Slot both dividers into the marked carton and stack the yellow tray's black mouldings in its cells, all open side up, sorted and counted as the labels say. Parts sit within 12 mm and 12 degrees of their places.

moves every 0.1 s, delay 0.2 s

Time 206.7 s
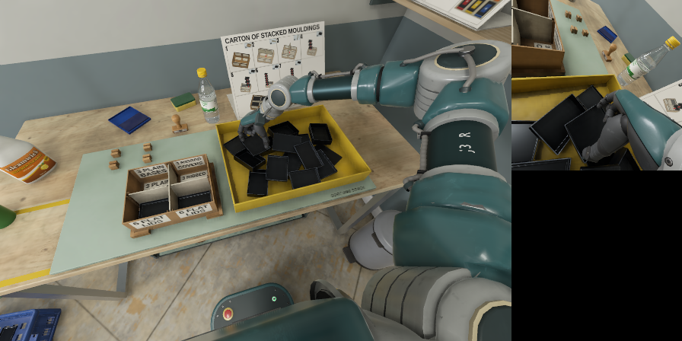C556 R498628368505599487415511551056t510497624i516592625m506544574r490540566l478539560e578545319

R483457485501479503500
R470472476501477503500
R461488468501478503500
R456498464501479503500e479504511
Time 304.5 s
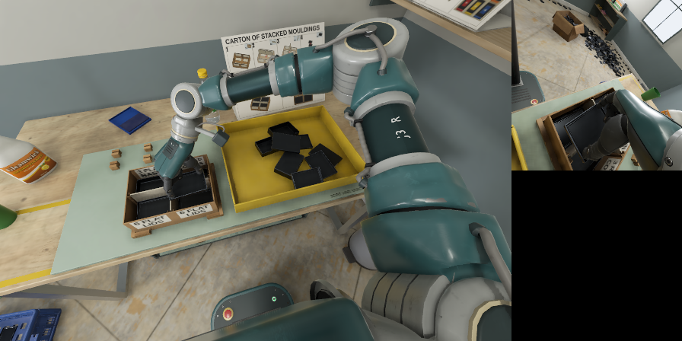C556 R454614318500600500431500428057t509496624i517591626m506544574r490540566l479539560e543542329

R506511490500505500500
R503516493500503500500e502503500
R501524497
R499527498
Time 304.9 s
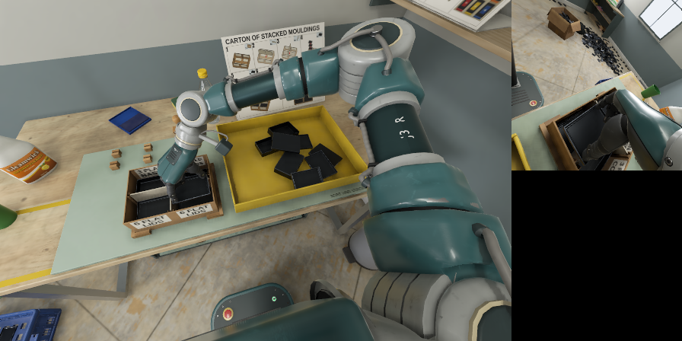C556 R455619315500600500427500432057t509495624i517590627m506544574r490540566l479539560e545542329

R501532499i499508498
R503538503t499500500i498508498
R505539506t500503501i498508498e501526502
R499502504499500500500i498509498 B500500500
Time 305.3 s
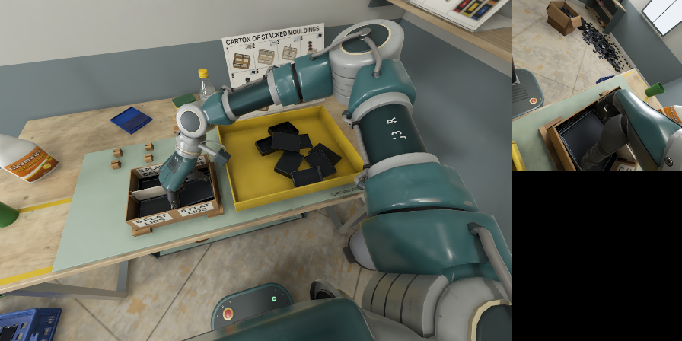C555 R454622316502600504426505433070t509482620i517590627m506544574r490540566l479539560e542542332

R499501505498500501500
Rt500501501i499505499
hold
Rt499499500
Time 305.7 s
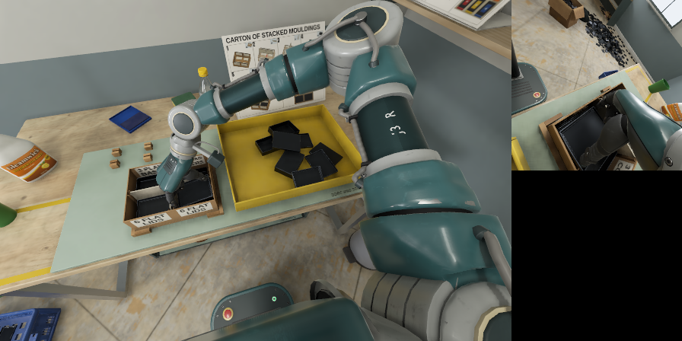C555 R454621315506600508426509433066t511488623i516594627m506544574r490540566l479539560e539537328

hold
R500504501i499506498
R500503500i499507498
hold
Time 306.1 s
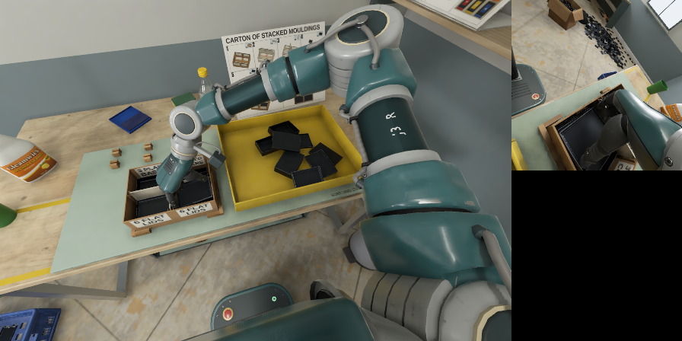C555 R454621315505600507426508433067t511486622i516592627m506544574r490540566l479539560e540538329

R500502499
R500501499
hold
R499500499t501501500
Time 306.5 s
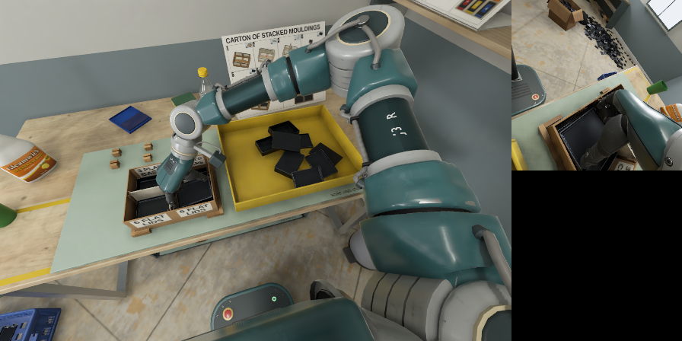C555 R454620314504600506426507433067t510486622i515593627m506544574r490540566l479539560e540538329

R499499498
Rt500500501i504504499
Ri504502499
hold
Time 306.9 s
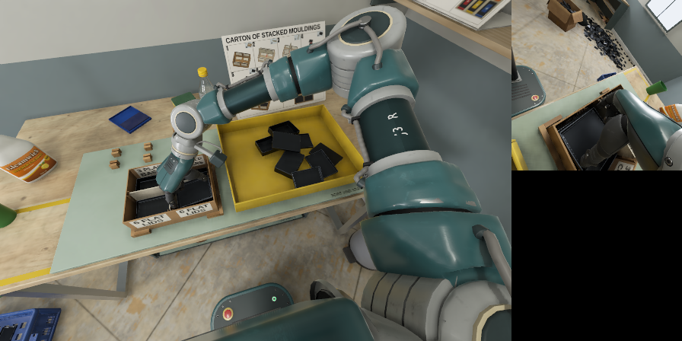C556 R454620314504600505426506433067t510487622i516594626m506544574r490540566l479539560e541538328

Ri501501500
Ri501502500
Rt500500501
Rt501501500i502503499
hold
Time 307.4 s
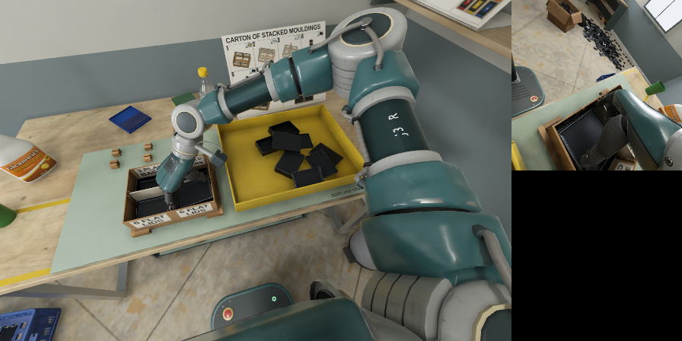C556 R454620314503600505426505433068t511486622i519594626m506544574r490540566l479539560e542539328

R500500499t502500500
Ri502504499
Rt501498500
Ri502504499
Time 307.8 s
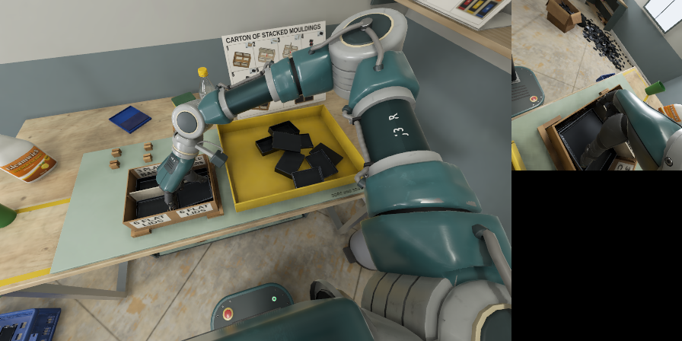C556 R454620314503600505426505433067t512487622i520594626m506544574r490540566l479539560e542539328

Rt502499500
Rt502498500i502505499
hold
R501499499i501505499
R503499501
R504499501t502497499
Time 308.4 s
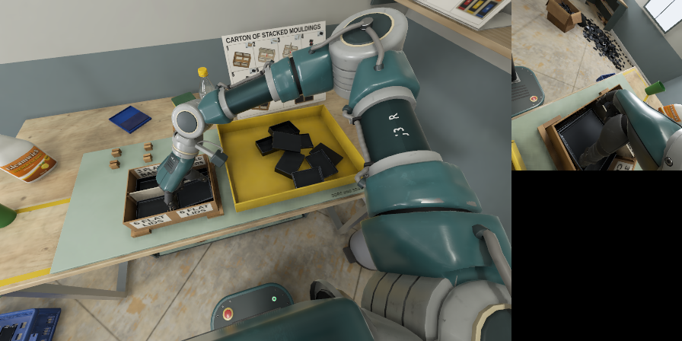C556 R454620314503600505426505433067t512487623i521595625m506544574r490540566l479539560e542539328

R504499501
hold
Rt502495499
hold
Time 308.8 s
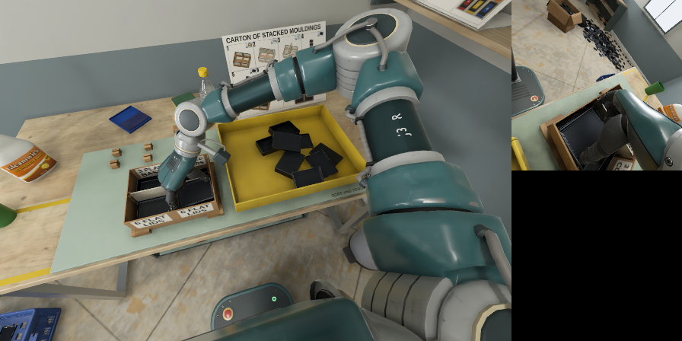C556 R455619315503600505426505433066t513490623i521598625m506544574r490540566l479539560e544539328

Rt503495499i501502499
Rt499500500i501496501
Ri501491501
Rt498502500
Rt499500500i500495501
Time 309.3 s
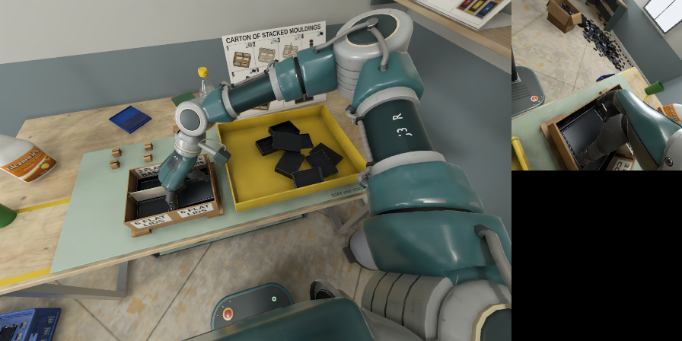C556 R455619315503600505426505433063t513490623i522593625m506544574r490540566l479539560e544539328

hold
hold
hold
Rt499500500
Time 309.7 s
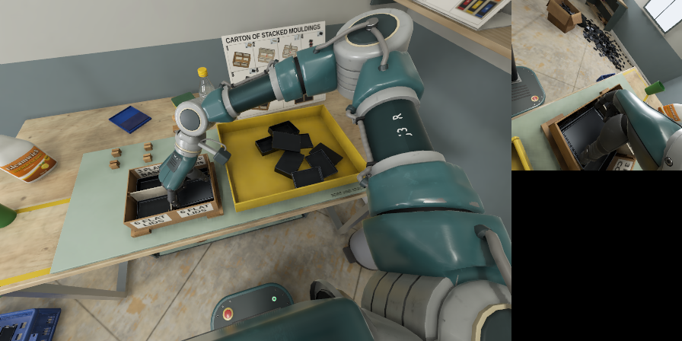C556 R455619315503600505426505433062t513490624i521590626m506544574r490540566l479539560e544539328

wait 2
Ri500494500
hold
Ri500494500
Ri500496500
Ri500497499
Ri500497499
